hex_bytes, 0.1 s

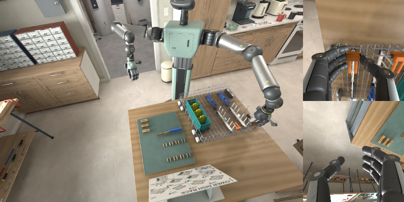R -233 713 907, -9 96 -27, 66 -14 -74, 41, tips 0 -30 145, 23 28 146, 0 28 147, -23 28 147. L 649 885 514, 2 100 3, -98 3 -18, 28, tips 0 22 145, 23 -19 146, 0 -24 147, -23 -19 146. Base. Camera 1014, -7 75 66, 100 10 0

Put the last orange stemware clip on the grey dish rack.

800800800800800800AC8800800800800800800800800800800800800800800800800800800E3780081A80D8008008008007CF8118007F880C800800800
